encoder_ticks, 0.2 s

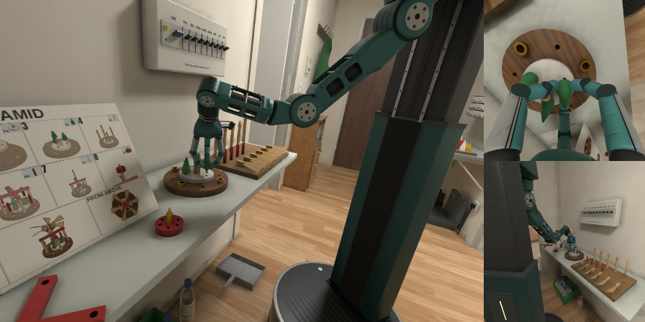R joints 17 37 67 -41 -99 -101, 531 -216 844, -2 -1 -100, 25 97 -1, 22, tips 0 -19 151, 17 10 151, -16 10 151. Torso joints 667. Base. Camera 736 501 1112, -40 -86 -32, -92 39 9
2243,2464,2806,1579,925,896,22,0,-19,151,17,10,151,-16,10,151,667,0,0,2048

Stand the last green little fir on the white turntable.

2244,2463,2802,1580,929,899,7,0,-2,142,-5,-3,137,7,-4,137,667,0,0,2048
